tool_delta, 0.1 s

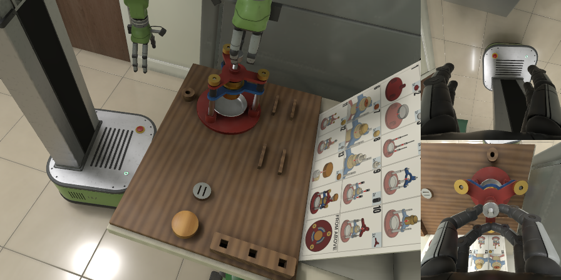R 104 463 569, -1 100 0, 27 0 96, 22, tips 18 -19 146, 18 19 146, -18 5 141, -18 -5 141. L -208 831 987, 0 100 0, -12 0 -99, 126, tips 18 74 147, 18 -74 147, -18 -74 147, -18 74 147. Base. Camera 1526, 5 81 58, 100 -6 0

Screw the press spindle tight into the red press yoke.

R502491500500499561485t500526487i500464481m500480489r500520489 L500500500 B500500500
